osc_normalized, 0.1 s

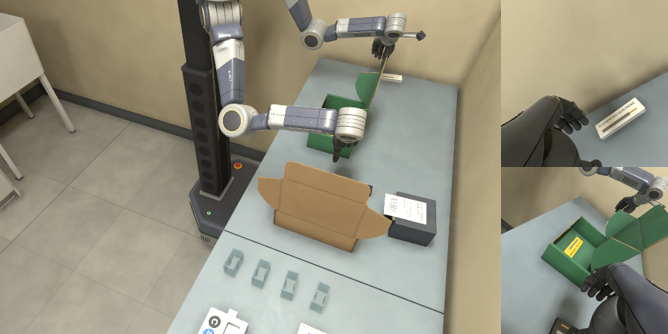R 489 -263 1023, 0 1 -100, -4 100 1, 53, tips 15 13 124, 21 81 125, 4 81 126, -13 82 121, -28 84 110. L 530 352 995, -1 1 -100, 16 -99 -2, 53, tips 15 -13 125, 21 -81 125, 4 -81 125, -12 -82 121, -28 -84 109. Base. Camera 542 -1055 1783, -27 61 -74, 92 40 0

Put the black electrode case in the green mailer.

[0.000, 0.000, 0.000, 0.000, 0.000, 0.000, -0.11, 0.000, 0.000, 0.000, 0.000, 0.000, 0.000, 0.000, 0.000, 0.000, 0.000, 0.000, 0.000, 0.000, 0.000, 0.000, 0.000, 0.000, 0.000, 0.000, 0.000, 0.000, -0.11, 0.000, 0.000, 0.000, 0.000, 0.000, 0.000, 0.000, 0.000, 0.000, 0.000, 0.000, 0.000, 0.000, 0.000, 0.000, 0.034, 0.003, 0.000]
